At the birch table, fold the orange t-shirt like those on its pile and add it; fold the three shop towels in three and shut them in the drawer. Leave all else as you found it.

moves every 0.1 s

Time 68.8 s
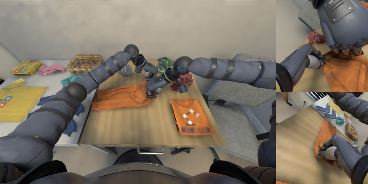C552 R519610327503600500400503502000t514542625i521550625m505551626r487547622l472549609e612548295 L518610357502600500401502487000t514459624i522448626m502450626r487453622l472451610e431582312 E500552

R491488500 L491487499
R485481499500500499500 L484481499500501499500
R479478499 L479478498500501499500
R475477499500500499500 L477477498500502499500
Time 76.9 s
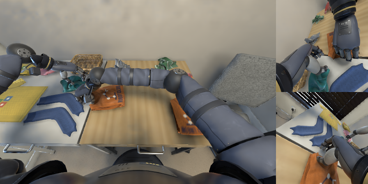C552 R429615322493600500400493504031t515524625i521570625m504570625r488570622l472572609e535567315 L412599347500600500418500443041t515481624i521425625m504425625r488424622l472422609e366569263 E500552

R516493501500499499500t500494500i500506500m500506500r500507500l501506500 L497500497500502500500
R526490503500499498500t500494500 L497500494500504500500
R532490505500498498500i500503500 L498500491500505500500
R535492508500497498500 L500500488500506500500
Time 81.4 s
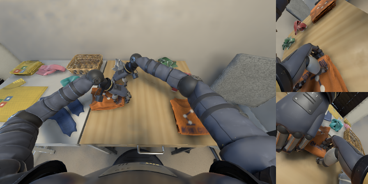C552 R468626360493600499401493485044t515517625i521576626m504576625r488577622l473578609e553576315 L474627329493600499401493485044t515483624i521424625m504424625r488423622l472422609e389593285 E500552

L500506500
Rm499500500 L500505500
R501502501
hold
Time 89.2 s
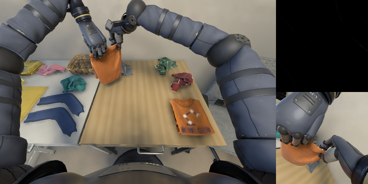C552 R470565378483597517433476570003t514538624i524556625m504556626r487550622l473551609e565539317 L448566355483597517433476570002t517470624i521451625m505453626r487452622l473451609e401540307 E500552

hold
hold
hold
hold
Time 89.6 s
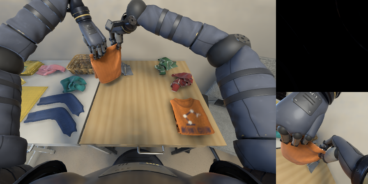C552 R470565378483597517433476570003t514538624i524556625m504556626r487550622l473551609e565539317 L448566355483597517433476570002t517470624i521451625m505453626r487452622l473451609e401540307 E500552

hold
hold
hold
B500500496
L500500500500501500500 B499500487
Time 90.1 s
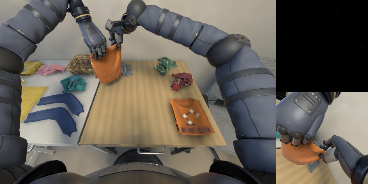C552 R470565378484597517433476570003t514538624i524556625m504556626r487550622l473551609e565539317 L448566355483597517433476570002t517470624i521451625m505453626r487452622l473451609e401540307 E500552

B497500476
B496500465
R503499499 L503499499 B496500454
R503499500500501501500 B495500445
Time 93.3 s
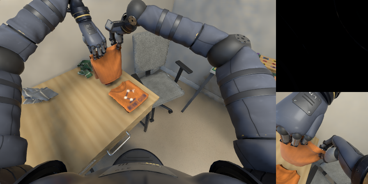C552 R470565378483597517433476571003t513538623i524555625m504557627r487550622l473550609e565539317 L448566355483597517433476570002t519469624i521451625m505453626r487452622l473451609e401540307 E500552

hold
hold
hold
hold
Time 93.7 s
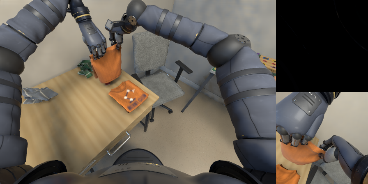C552 R470565378483597517433476571003t513538623i524555625m504557627r487550622l473550609e565539317 L448566355483597517433476570002t519469624i521451625m505453626r487452622l473451609e401540307 E500552

hold
hold
hold
R500504499 L500504499
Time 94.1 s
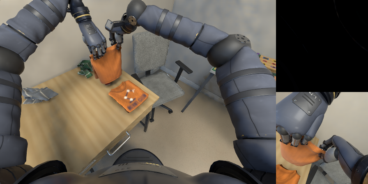C552 R470565378483597517433476571003t513538623i524555625m504557627r487550622l473550609e565539317 L448566355483597517433476570002t519469624i521451625m505453626r487452622l473451609e401540307 E500552

R501510498501500500500 L501510499501500501500e495500496
R502515497501501501500 L502515498501501501500e494499496
R503519495502501501500 L503518496502501501500e492498495
R505520494502501501500 L505520495502501501500e493498496
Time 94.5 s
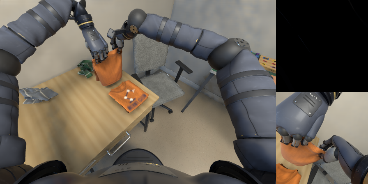C552 R470571376482596520434474571003t513538623i524555625m504557627r487550622l473550609e568542317 L449572354482597519434474571002t519469624i521451625m505453626r487452621l473451609e399540306 E500552

R507519493502501502500 L505519494502501501500e494502497
R508518491502500503500 L507518492503501502500e494505497
R510517490502500503500 L509517490503500502500e495504497
R512514489503500502500 L511514488502500502500e497503498
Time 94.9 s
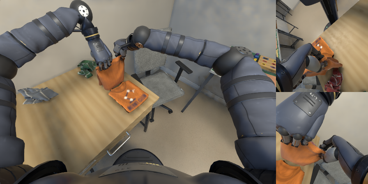C552 R474579373479595523436469570003t513538623i524555625m504557627r487550622l473550609e575548316 L452581351480595523436469570002t519469624i521451625m505453626r487452621l473452609e396541304 E500552

R513511487503500502500 L513511487502500502500e498504499
R513509486 L514508486502500502500
R514508485501500501500 L514507485502500501500
R514507485501500501500 L514507485501500501500
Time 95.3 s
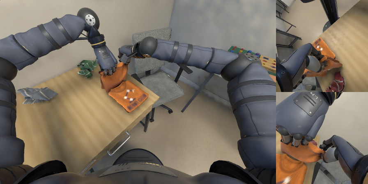C552 R480583367477594526437465569003t513538623i524555625m504557627r487550622l473550609e583552313 L457585345477594526437465569002t519469624i521451625m505453626r487452621l473452609e396543304 E500552

R514507486 L514507485
R514509486 L514508486
R513510487499500499500 L513510487499500499500
R513511487498500499500t507535482 L512511487
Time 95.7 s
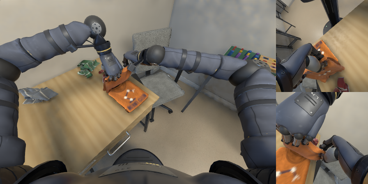C552 R486587361477594526437465569003t513538623i524555625m504557627r487550622l473550609e591555310 L463589339476594526437465569002t519469624i521451625m505453626r487452621l473452609e397544305 E500552

R512511488498500499500 L512511487499500498500
R510509490 L510508490
R507506493499500499500i496481492 L507506493499500499500
R503503496e502496499
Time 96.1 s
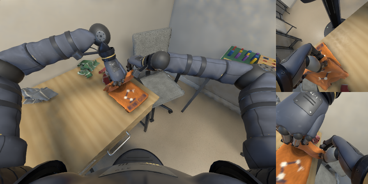C552 R490591356478594525436467570003t513538623i522556625m504557627r487550622l473550609e595557308 L468592334478594524436467570002t519469624i521451625m505453626r487452621l473452609e397547306 E500552

Ri498480491
hold
R500500500
hold
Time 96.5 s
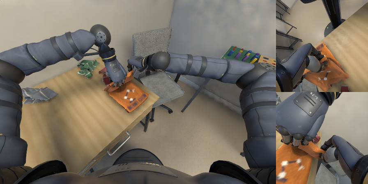C552 R490592356478594524436467570003t512538623i518556625m504556627r487550622l473550609e595556308 L468593334478595524436468570002t519469624i521451625m505453626r487452621l473451609e397547306 E500552

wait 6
R501500499 L501500499
R503501497 L503501497
R507502495500500499500 L506503494499500500500
R510505492499500499500 L510505491499500499500
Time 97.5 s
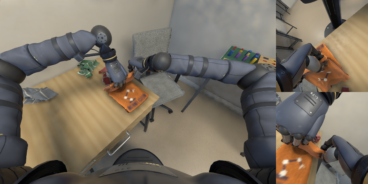C552 R492592355478595524436467570003t512538624i518556625m504556627r487550622l473550609e597556307 L469593333478595523436468570002t519469624i521451625m505453626r487452621l473452609e398547306 E500552

R513507490498500499500 L512507489499500498500e503502502
R513509488498500498500 L513508488498500498500e503501502
R513509489498500498500 L512509488
R512511490498500498500 L511511488498500498500
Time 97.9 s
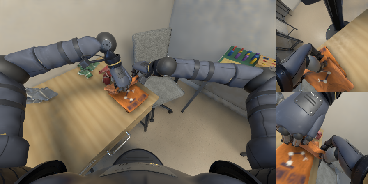C552 R497596350480596522435471570003t512538624i518556625m504556627r487550622l473550609e601557304 L475597328480596521435471571002t519469624i521451625m505453626r487452621l473451609e400549307 E500552

R511512490498500497500 L511512489497500497500
R510513490497500497500 L510512490497500497500
R509513491497500497500 L509513491497500497500
R509514492497500497500 L509515492497500497500
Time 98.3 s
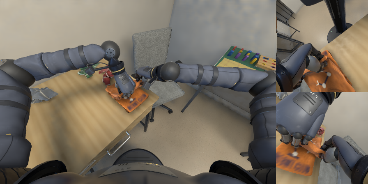C552 R502602345484597518434476571003t512538624i518556625m504556627r487550622l473550609e605559302 L480603323485597517434477572002t519469624i521451625m505453626r487452621l473452609e401553308 E500552

R509515492496500497500t507536481 L508515492497500497500
R508516493496500496500 L507515492497500497500
R506516493496500496500 L507516493496500496500
R506517494496500496500 L506517494496500496500
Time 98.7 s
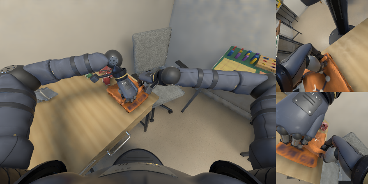C552 R505609342489599513433484573003t512538624i518556625m504556627r487550622l473550609e606560300 L483610320489599512433484573002t519468624i521450625m505453626r487452621l473451609e401559308 E500552

R505517495495500496500 L505516495496500496500
R504513496496500496500e496497503 L503513496496500496500
R502509498497500497500 L502510498497500497500
R501505499 L500505499498500498500
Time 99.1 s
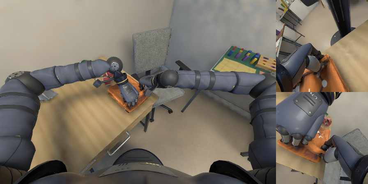C552 R507615340495600507432491573003t512538624i518556625m504556627r487550622l473550609e605560301 L485616318495600506433492573002t519468624i521450625m505453626r487452621l473452609e401564307 E500552

R501502499499500499500 L500501499
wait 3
R500501500
Rt507536482
R501501499t507530485i502485493m500489494r500502501l499503501 L501501499t500469487i498517492m500506495r500497501l498496501
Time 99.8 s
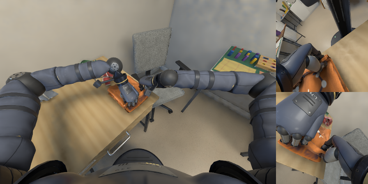C552 R507615340495600506432492573003t512538624i518556625m504556627r487550622l473550609e605560301 L485616318496600506433493574002t519468624i521450625m505453626r487452621l473451609e401564307 E500552

R502501497t504508496i502502499m500505498r499515502l497512503 L502501498t498489496i500494500m499488500r499485502l496484502
R503501497t503482501i502520501m500521500r500527501l498526502 L503500497t496513500i500479501m499474500r498468502l498472501
R503501497t502474501i500519500m501518499r500528500l500527500 L503499497t496522501i500471499m499466501r499471499l501472499
R503500497t501470501i500523499m501518499r501516498l502518498 L503499497t497525501i499474498m500476499r501482498
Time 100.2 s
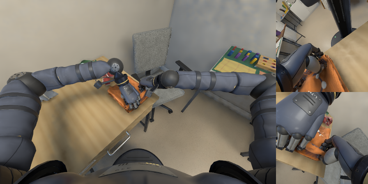C552 R509616339496600506432493573031t515525624i521571626m504572626r487575623l470574611e606560300 L486616317495600505433493574032t516477624i521431626m504428626r486425623l470425611e402564307 E500552

R502499498t500486500i500511499m501515498r501507498l502508498 L502500498t498519500i500486499m500490499r502493498l502491498e501497501
R501499498t500496500i500505500m500507500l501505499 L502500498t499511499i500496500
R502499498m500501501 L502499498l501498500
R503499498r500501500 L502500498t501502499i500501500
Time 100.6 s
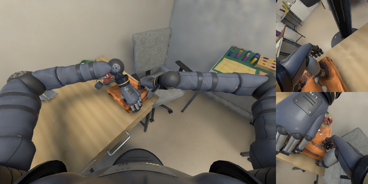C552 R510615338496600506432493573056t515511624i521582625m504583625r488581621l472584610e607560299 L487616315496600505433493574062t514495624i521418625m504418625r488418622l472416609e402564307 E500552

R502499498t500501500 L502500498t501499500i500501500
R502500498 L502500498t501494501
R502500498 L502499498t500493501
R502500497 L503499497
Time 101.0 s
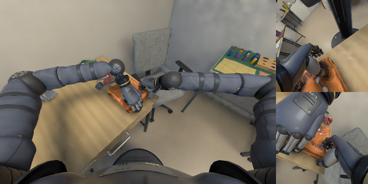C552 R511615337496600506432493573055t515512624i521582625m504582626r488582622l472584609e608560299 L488616315496600505433493574057t515491624i521419625m504418625r488418622l472416609e403564308 E500552

R502499497 L503499497t500497500
R502499498 L502500498
R502500498 L502500498
R503500498 L502500497
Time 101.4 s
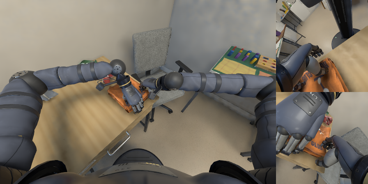C552 R511615336496600506432493573055t515512624i521582625m504582626r488582622l472584609e609560298 L490616314496600505433493574055t515488624i521419625m504418625r488418622l472416609e403564308 E500552

R503500498 L502500497
R502499497 L502500498
R502499497 L502499498
L502499498
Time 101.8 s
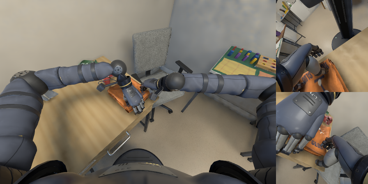C552 R513615335496600506432493573055t515512624i521582625m504582626r488582622l472584609e610560297 L490616312495600505433493574055t515488624i521419625m504418625r488418622l472416609e404564308 E500552

hold
hold
hold
R500497500 L500497500
R500494499 L500494500
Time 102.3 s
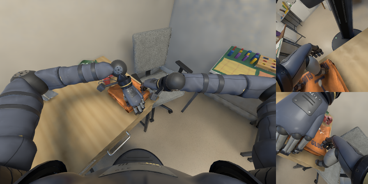C552 R513614335496600506432493573055t515512624i521582625m504582626r488582622l472584609e610560297 L491615312496600505433493574055t515488624i521419625m504418625r488418622l472416609e404564308 E500552

R500490499 L500490500
R500487500 L500487500
R500485500 L500486500
R500486500 L500486500
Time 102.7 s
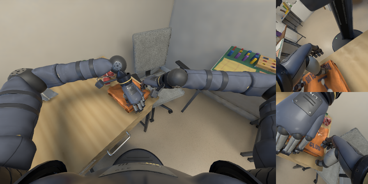C552 R513609335495600506432492573055t515512624i521582625m504582626r488582622l472584609e610557297 L491610312496600505433493574055t515488624i521419625m504418625r488418622l472416609e404561309 E500552

R501486500 L500486500
R500486500 L500486499e500490501
R500489500 L500489499
R500493500 L500493500
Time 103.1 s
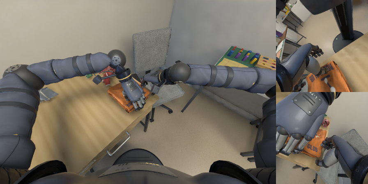C552 R513603335496600506432492573055t515512624i521582625m504582626r488582622l472584609e611554297 L491604312496600506433493574055t515488624i521419625m504418625r488418622l472416609e404558309 E500552

R500496500 L500496500
hold
L500500500
hold
hold
